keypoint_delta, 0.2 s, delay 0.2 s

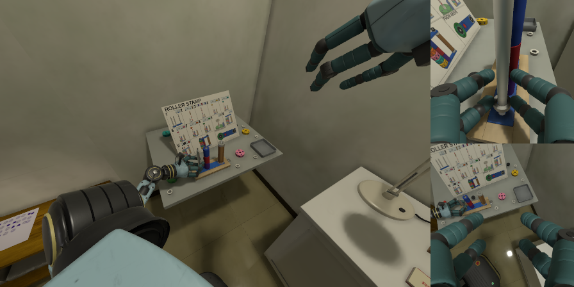R 200 74 265, -11 76 65, 99 0 16, 42, tips 19 -29 131, 19 29 131, -19 29 131, -19 -28 131. L -79 542 463, 75 34 57, 60 0 -80, 17, tips 19 17 131, 19 -16 131, -19 -17 131, -19 17 131. Base. Head 40 41. Camera 606, 0 66 75, 100 0 0

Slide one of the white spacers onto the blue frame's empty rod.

R500500500504500501495500499i500500500m500499499r500500500 L500519499510502488491502513t500508500i500492500m500495499r500505499 B500500500
